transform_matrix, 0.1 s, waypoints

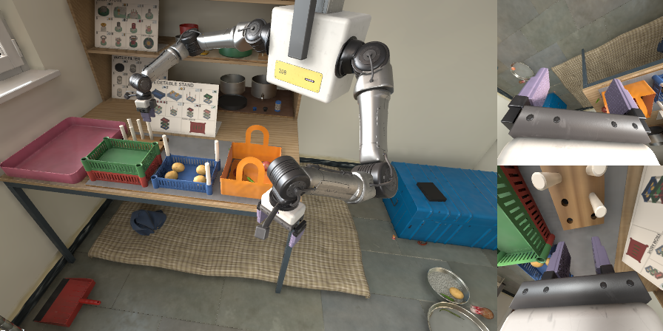R 418 -609 198, 0 0 -100, -81 -58 0, 38. L 550 301 287, 0 0 -100, 0 -100 0, 94. Base. Camera 903 498 813, -58 -51 -63, -68 73 4
right matrix: 0.584 -0.812 -0.002 0.418 -0.812 -0.584 0.002 -0.609 -0.002 0.000 -1.000 0.198; gripper: 0.038
left matrix: 1.000 0.000 0.000 0.550 0.000 -1.000 -0.001 0.301 0.000 0.001 -1.000 0.287; gripper: 0.094
base: 0.000 0.000 0.000

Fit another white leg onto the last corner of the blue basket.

right matrix: 0.580 -0.815 -0.001 0.412 -0.815 -0.580 -0.002 -0.647 0.001 0.002 -1.000 0.188
left matrix: 1.000 0.000 0.000 0.550 0.000 -1.000 0.000 0.301 0.000 0.000 -1.000 0.287
